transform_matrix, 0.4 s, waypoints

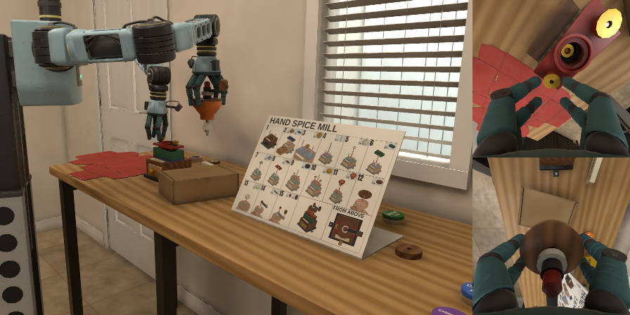R 490 -157 301, 0 0 -100, 92 39 0, 76, tips 19 -45 131, 19 47 131, -19 47 131, -19 -45 131. L 373 141 153, -7 4 -100, -45 -89 0, 29, tips 19 23 131, 19 -23 131, -19 -23 131, -19 22 131. Base. Camera 158 -1412 406, 32 92 -21, 95 -32 1
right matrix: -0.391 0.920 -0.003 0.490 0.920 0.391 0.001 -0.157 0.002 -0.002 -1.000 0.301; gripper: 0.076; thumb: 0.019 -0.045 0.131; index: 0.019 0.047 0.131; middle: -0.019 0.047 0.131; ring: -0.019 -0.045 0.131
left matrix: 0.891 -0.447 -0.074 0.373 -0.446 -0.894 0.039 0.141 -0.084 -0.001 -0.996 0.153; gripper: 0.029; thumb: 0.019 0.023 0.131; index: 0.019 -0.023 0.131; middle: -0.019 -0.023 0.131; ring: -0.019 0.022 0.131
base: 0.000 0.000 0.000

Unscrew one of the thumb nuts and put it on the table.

right matrix: -0.391 0.920 -0.001 0.490 0.920 0.391 -0.001 -0.157 0.000 -0.002 -1.000 0.303; gripper: 0.061; thumb: 0.019 -0.018 0.127; index: 0.023 0.003 0.122; middle: -0.015 0.004 0.122; ring: -0.015 -0.004 0.123
left matrix: -0.059 -0.998 0.003 0.390 -0.995 0.059 0.083 0.151 -0.083 0.002 -0.997 0.154; index: 0.019 -0.022 0.131; ring: -0.019 0.023 0.131
